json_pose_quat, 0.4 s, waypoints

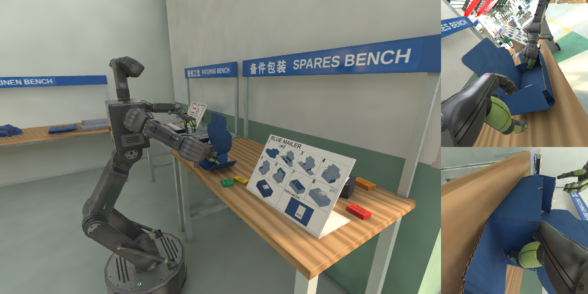R 490 -152 30, 73 2 -68, 0 100 3, 0, tips 16 41 124, 24 53 125, 7 52 125, -10 43 56, -22 42 50. L 460 187 168, 6 -29 -96, -25 92 -29, 63, tips 15 -8 125, 24 -85 125, 6 -86 125, -10 -40 66, -21 -39 60. Base. Camera -119 -1263 543, 47 83 -31, 86 -50 -3
{"right": {"position": [0.490, -0.152, 0.030], "rotation": [0.398, 0.007, 0.917, 0.014], "gripper": 0.000, "thumb": [0.016, 0.041, 0.124], "index": [0.024, 0.053, 0.125], "middle": [0.007, 0.052, 0.125], "ring": [-0.010, 0.043, 0.056], "little": [-0.022, 0.042, 0.050]}, "left": {"position": [0.460, 0.187, 0.168], "rotation": [0.010, -0.131, 0.980, -0.147], "gripper": 0.063, "thumb": [0.015, -0.008, 0.125], "index": [0.024, -0.085, 0.125], "middle": [0.006, -0.086, 0.125], "ring": [-0.010, -0.040, 0.066], "little": [-0.021, -0.039, 0.060]}, "base": [0.000, 0.000, 0.000]}

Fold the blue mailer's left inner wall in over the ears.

{"right": {"position": [0.491, -0.153, 0.026], "rotation": [0.404, 0.007, 0.915, 0.013], "gripper": 0.001, "thumb": [0.020, 0.074, 0.107], "index": [0.022, 0.043, 0.121], "middle": [0.004, 0.032, 0.111], "ring": [-0.010, 0.042, 0.056], "little": [-0.021, 0.041, 0.051]}, "left": {"position": [0.482, 0.231, 0.154], "rotation": [-0.003, 0.011, 0.979, -0.203], "thumb": [0.015, -0.008, 0.124], "index": [0.024, -0.086, 0.125], "middle": [0.006, -0.085, 0.125]}}
